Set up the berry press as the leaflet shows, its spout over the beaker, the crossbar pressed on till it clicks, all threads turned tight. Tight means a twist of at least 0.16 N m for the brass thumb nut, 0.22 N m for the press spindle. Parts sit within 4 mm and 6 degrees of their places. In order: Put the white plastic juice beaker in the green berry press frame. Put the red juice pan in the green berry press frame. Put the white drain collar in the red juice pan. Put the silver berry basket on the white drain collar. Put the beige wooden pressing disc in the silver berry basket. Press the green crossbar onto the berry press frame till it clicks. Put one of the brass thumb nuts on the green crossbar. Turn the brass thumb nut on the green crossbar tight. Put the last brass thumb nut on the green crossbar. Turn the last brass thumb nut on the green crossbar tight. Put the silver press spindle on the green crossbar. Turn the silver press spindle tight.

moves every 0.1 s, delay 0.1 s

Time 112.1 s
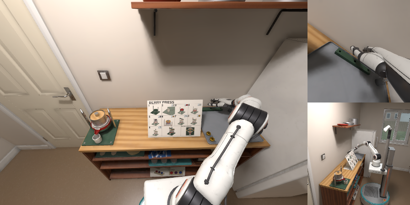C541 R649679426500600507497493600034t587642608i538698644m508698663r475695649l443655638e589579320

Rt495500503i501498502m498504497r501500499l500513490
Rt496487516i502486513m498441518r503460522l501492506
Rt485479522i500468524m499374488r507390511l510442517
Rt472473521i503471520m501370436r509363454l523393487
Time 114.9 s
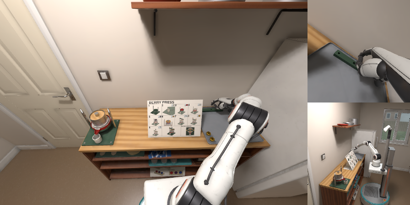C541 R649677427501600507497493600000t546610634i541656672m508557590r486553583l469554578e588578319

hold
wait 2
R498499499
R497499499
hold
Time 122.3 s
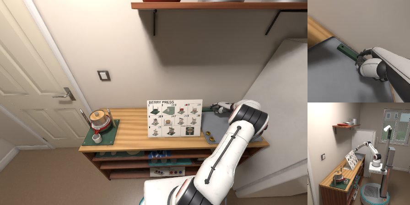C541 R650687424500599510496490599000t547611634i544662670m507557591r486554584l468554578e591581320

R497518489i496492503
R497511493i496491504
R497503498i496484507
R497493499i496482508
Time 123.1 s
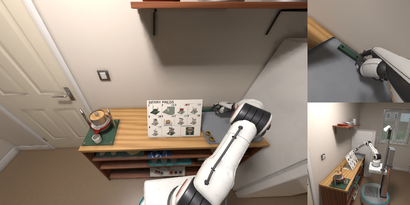C541 R649682421501600506496494600000t547611634i539648675m507557591r486554584l468554578e589577318

Ri502508497
hold
hold
Rt499500501
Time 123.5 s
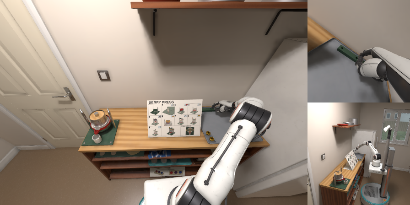C541 R649681421501600505496495600000t547611634i540655672m507557591r486554584l468554578e588577318

Rt499489514i499500501m500499508
Rt495456537i496494504m500504540r500500502l501500500
Rt487421543i494492505m500532573r501500503l501500502
Rt479394527i495493504m501574574r500502507l502500502
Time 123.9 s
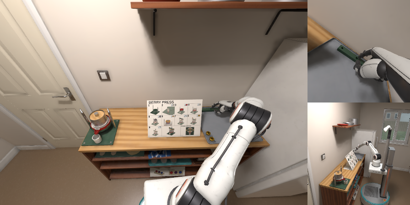C541 R649681421501600505496495600037t538552677i536650676m507571651r486554586l469553579e588577318

Rt481418506i497495502m502585544l501502506
Rt487453496i499500500r500501504
Rt494482495m501526500r500501502
Rt498493498m500509499r500501502
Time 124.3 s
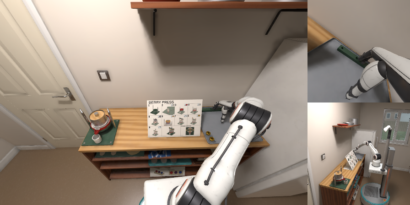C541 R649681421501600505496495600136t522487676i534648677m509645678r486555591l470555584e588577318

Rt499504501i500495501m500498500r500502503
R499498500t500511501i500489501m500490500
R498498502t500515501i500486501m500488500
R497499503t500511500i500489500m500488500
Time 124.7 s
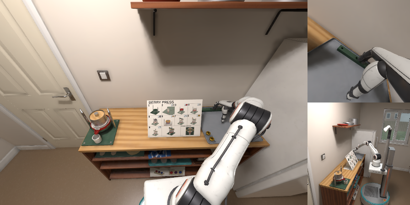C541 R649681422501600505496495600116t521499677i534635678m509637678r486557594l470556584e588577318

R497499503t500510500i500489500m500488500
R498499502501500500500t500511500i500489500m500488500
R498499503t500511500i500489500m500488500
R497499503t500510500i500489500m500488500
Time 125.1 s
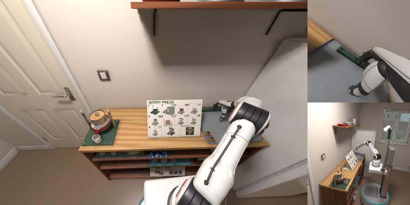C541 R648681424501600505496495600092t521510677i534623678m509623678r486557594l470556584e588578319

R497498503501499500500t500510500i500489500m500488500
R497498502t500509500i500488500m500488500
R498499502501500500500t500509500i500488500m500488500
R497499503501500500500t500509500i500488500m500488500
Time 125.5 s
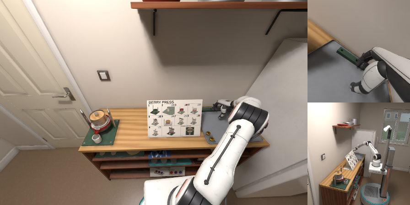C541 R647681425501600506495494600065t521521677i534608678m509608678r486557594l470556584e588578319

R497499503t500510500i500494500m500495500
R498498503501500500500t500510500i500494500m500495500
R498498503t500502499i500496499m500497499r500500499
R497499503501500500500t501515497i499488498m500489497r500500497l500500498
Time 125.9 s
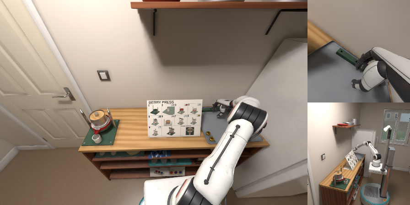C541 R647681427501600507495493600046t521532677i534599678m509600678r486557594l470556584e588579320

R497499502501499500500t500503500i500499500m500499500r499500500l500500501
R498499502t501510498i500497499m500497499r500500499l500500499
R498499502501500500500t499496501i501505501m500504502r500500502l501500501
R497499503m500502501r500500501
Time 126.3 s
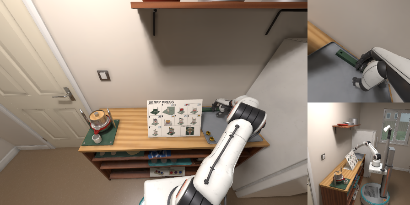C541 R646681429500600508495492600034t522540675i534595677m509596677r486557593l469556584e588580320

R498498503501500500500i500503501
R498498503t500498501
R498499502501500500500
R497499502
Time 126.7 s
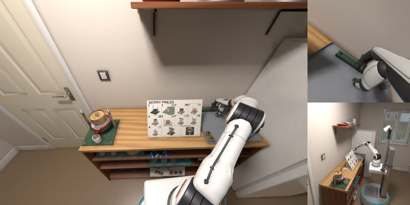C541 R645681430500600509495491599041t521535677i534598678m509598678r486557594l470556584e588580321

R497498503501499500500
R497498503
R498498503501500500500
R498499503501500500500
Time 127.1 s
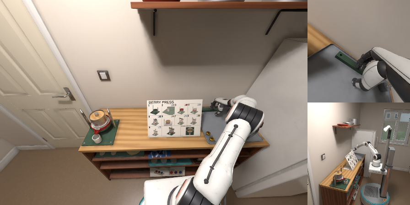C541 R644681432500599510494490599041t521535677i534598678m509598678r486557594l470555584e587581322

R497499503501500500500
R497499502
R497499502
hold
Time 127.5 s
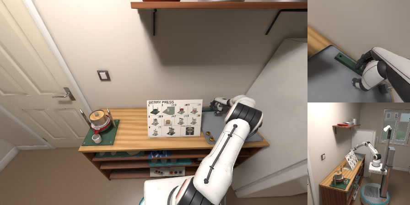C541 R643681434500599511494489599041t521535677i534598678m509598678r486557594l470555584e587582322

R499499500
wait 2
Ri500501500
Rt517508500i501515501m500506502r500500501
Rt553531491i503545498m500525505r500499519l500499506
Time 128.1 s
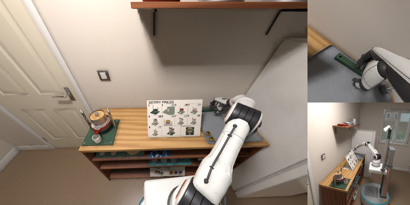C541 R643681434500599511494489599042t525536677i534601678m509599678r486557594l470555584e587582322

Rt570559470i504580480m499574498r495532565l496507536
Rt554579447i503579466m498593481r490604569l483550562
Rt507583437i501557463m497577471r490646519l478605539
Ri500529477m498547469l477609498
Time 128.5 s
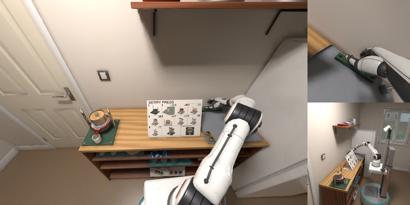C541 R644682432500599510493490599036t600620625i538678659m509677675r476655670l460607648e588582322

Rt489523480i500524480l484566473
Rt496500502i500510493m497516490r499519484
Rt497488515i501496504m496461509r500487506l499495504
Rt484480523i502486511m497390485r505409510l507442527
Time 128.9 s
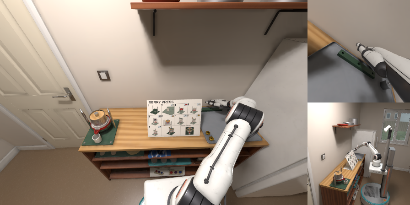C541 R644682432499599510494490599020t584640613i538682657m508681673r477682658l444671624e588581323

Rt471475522i502482511m500374430r509370460l520390501
Rt467479513i502490505m502421412r508394420l523395450
Rt478486508i503494503r504459425l507442431
Rt491495500i501490505l508489459
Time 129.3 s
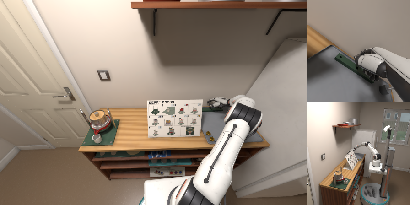C541 R643681434500599511494489599000t549613635i540664668m508557596r486551594l465550592e587582322

Rt499497500m500500495r501501491l505501490
R500498498t500499498m500500498r500502495l502502495
R503500494499501500500l501502495
R508502490498502499500r500501498l500500497
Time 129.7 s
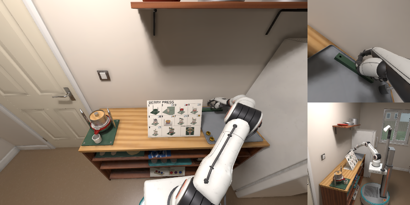C541 R644681433500599510494490599000t547611634i541656673m508557591r486554584l469553578e587582322

R509507489498502499500t499500500l500500499
R508512490498501500500
R505513493
R502511496
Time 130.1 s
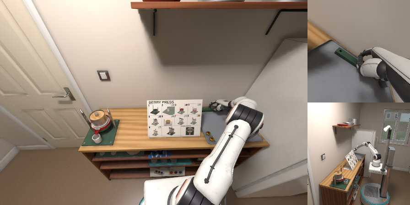C541 R648686429500600508496492600000t546611634i541656673m508557591r486554583l469553577e589584322

R500505494
R499502490
R499494494
R499488499
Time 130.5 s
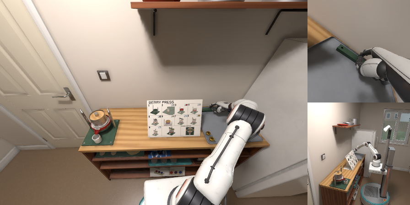C541 R648687427501600508496492600000t546611634i541657672m508557591r486554583l469553577e589582321

R499481501
R499478501
R499479500
R499482499
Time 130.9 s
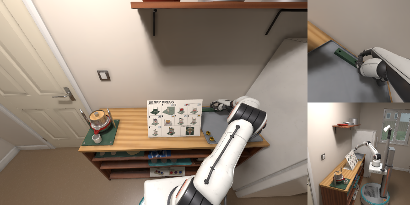C541 R648679428501600508496492600000t546611634i541656673m508557591r486554583l469553577e588579320

R499489499
hold
hold
R499498499
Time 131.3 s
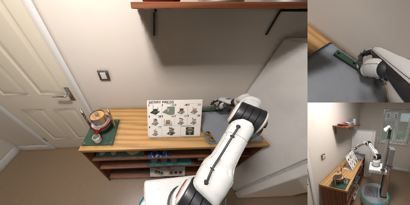C541 R648677428501600508496492600000t546611634i541656673m508557591r486554583l469553577e588578319

hold
hold
Rt500498502
Rt499481519i498498501m499498514
Rt493447539i495496503m499510551r500500502l500500501
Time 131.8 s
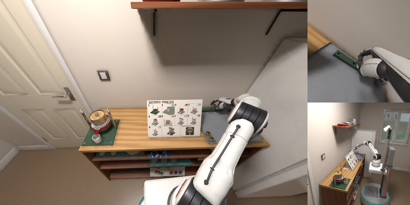C541 R648677427501600508496492600000t546607639i541655673m508556594r486554583l469553577e588578319

Rt484398541i493492505m500552579r500502507l501501504
Rt482403523m502581567
Rt482427501i497496501m502572533r500501504l502500503
Rt489466494i499500500m501542505r500500503l501500502
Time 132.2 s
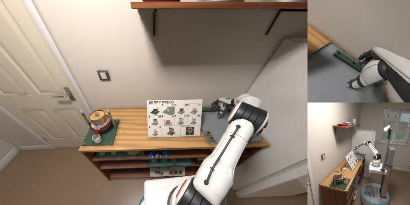C541 R648677427501600508496492600127t525493677i533647677m509634678r486555590l470554582e588578319

Rm500521500r500501502l501501502
Rm500511500
Rt499507501i500492501m500493500r499502502l500502502
R499499501t500511501i500487501m500488500
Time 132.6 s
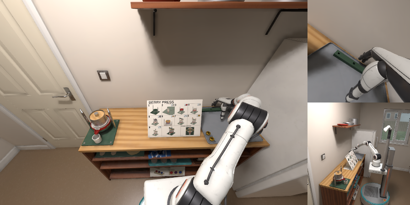C541 R648677427501600508496492600136t522486676i533647677m509646678r486557592l470555584e588578319

R498499502t500513501i500486501m500488500
R497499503t500512500i500488500m500489500r500500501
R497498503t500512500i500488500m500488500
R497499503501500500500t500512500i500489500m500488500
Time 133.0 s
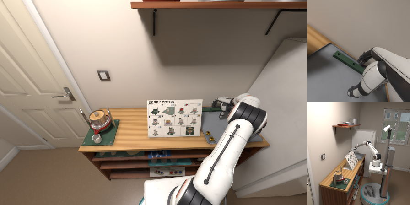C541 R647677429501600508496492600100t522505677i533626678m509627678r486557594l470556585e588579320

R497499502t500512500i500488500m500488500
R498499502501500500500t500511500i500488500m500488500
R498498503t500510500i500489500m500488500
R498499503501500499500t500510500i500488500m500488500
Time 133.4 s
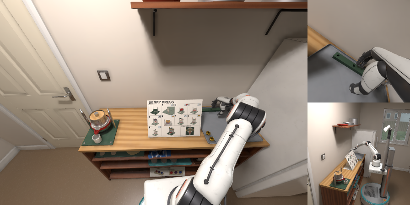C541 R646677431500600509496491600074t522517677i533613678m509613678r486557594l470556585e587579321

R497499502t500510500i500488500m500488500
R497498502501500500500t500509500i500488500m500489500
R497498503t500510500i500495500m500495500
R498499503501499500500t500499500m501500500
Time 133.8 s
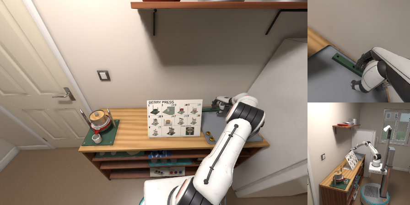C541 R646677432501600510496490599049t522529677i533599678m509600678r486557594l470556585e587580321

R497499503t500511498i500493499m500494499r500500498l501500498
R497498503501500500500t500502500i500498500m500498500r501500500l501500500
R497498503t500504500r500500501
R498498503501500500500t500508499i500497499m500496499r500500499l500500499
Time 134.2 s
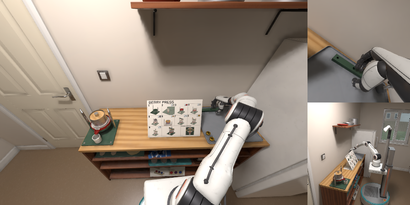C541 R645677434501599511495489599042t521534676i533597678m509598678r486557594l470556584e587580322

R498499502t500501500i500501500m500501500r499500500l500500501
R498499502501500500500
R497499503m500503501r500500501l500500501
R497499503501499500500
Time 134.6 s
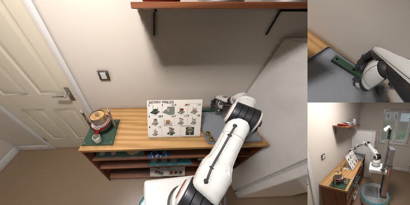C541 R644677436501599512495488599041t521535676i533598678m509598678r486557594l469556585e587581322

R497499502
R498499502501500500500
R498498503
R498498503501500500500
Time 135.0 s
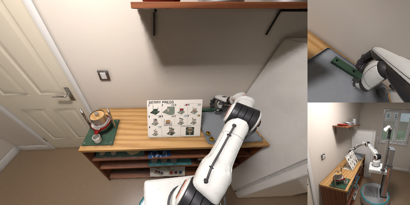C541 R643677437500599513495487599042t521535676i533598678m509598678r486557594l469556585e587582323

R498498503
R497499502501500500500
R497499502
R498498503501500500500
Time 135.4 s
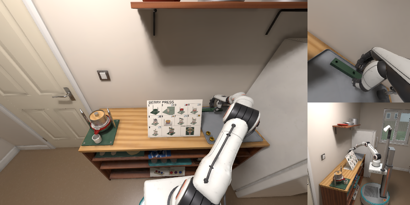C541 R643677439500599514495486599042t521535676i533598678m509598678r486557594l469556585e586582324

R498498503
hold
hold
R499499499
R499503503
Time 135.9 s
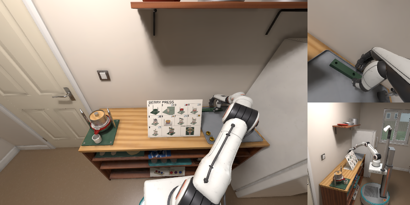C541 R642677440500599514495486599042t521535676i533598678m509598678r486557594l469556585e586583324

R499509506500499499500
R499515505
R499517503t500501500
R499514501t500505500i500498500m500498500r500500499l501500499
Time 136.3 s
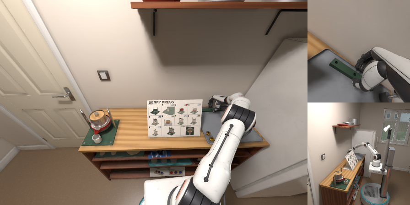C541 R642682442500599514493486599042t521535676i533598678m509598678r486557594l469556585e587588326

R499510499t500500501i501500500m500499500r499500500l501500500
Rt500499500r500500501
R499502499t500498500r500500501
R499502499t500502500i500497500m500497500
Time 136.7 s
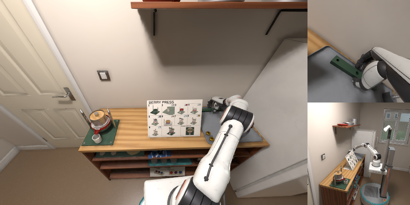C541 R642685443501599514494486599038t522538676i534598678m509597678r486557594l470556585e588590327

Rt500503500i499491500m500495500
Ri499495500m500495500
Rt500504500i500495500m500495500
Ri500500499m500499500
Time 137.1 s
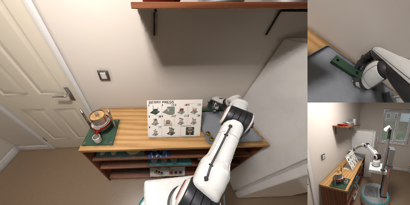C541 R642685443501599514494486599032t522538677i534592679m509592678r486557594l470556585e588590327

hold
Rt500506500
hold
Rt500502499i500501500
Rt501518495i499492499m500491497r500500497l500500498
Rt503534488i498484495m499483493r500500496l500500496
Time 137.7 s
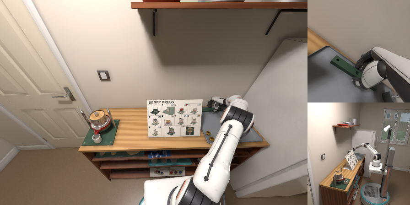C541 R642685443501599514494486599031t522541677i534593678m509593678r486557594l470556584e588590327

Rt505546482i497478493m499477490r500500496l501500496
Rr500500496l501501496
Rt505545482i497479493r500500496l501501496
Rt504544482r500501496
